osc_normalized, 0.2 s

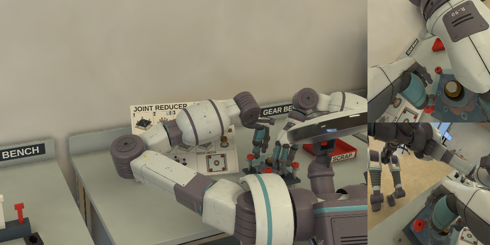R 528 -28 127, -1 2 -100, -61 79 2, 35, tips 17 30 153, 34 86 155, 9 86 154. L 647 41 129, 1 -2 -100, -82 56 -2, 35, tips 26 -30 153, 34 -86 155, 9 -86 155. Base. Camera -974 568 959, 91 -13 -39, -13 -99 2

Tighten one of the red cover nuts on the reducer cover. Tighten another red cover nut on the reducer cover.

[0.000, 0.000, 0.000, 0.000, 0.000, 0.000, 0.28, 0.012, 0.001, 0.001, 0.000, 0.000, 0.000, 0.000, 0.000, 0.000, 0.000, 0.000, 0.000, 0.000, 0.000, 0.000, 0.27, -0.011, 0.004, 0.001, 0.000, 0.000, 0.000, 0.000, 0.000, 0.000, 0.000, 0.000, 0.000]
